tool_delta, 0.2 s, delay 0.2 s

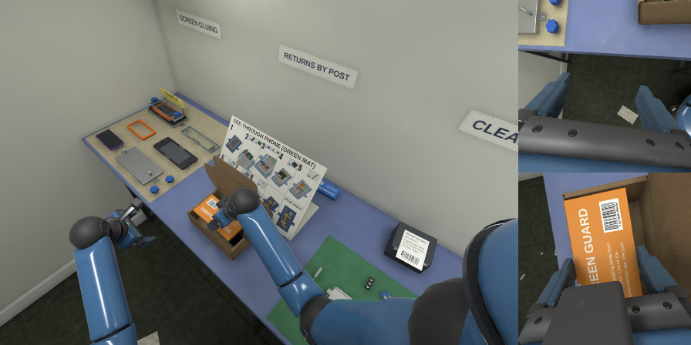R -125 723 442, -39 86 33, 66 1 75, 88. L -374 701 388, 4 85 53, 67 37 -65, 94. Base. Camera 829, 0 75 66, 100 0 0

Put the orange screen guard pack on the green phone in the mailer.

R496505507500501500490 L500500499500500500500 B500500500
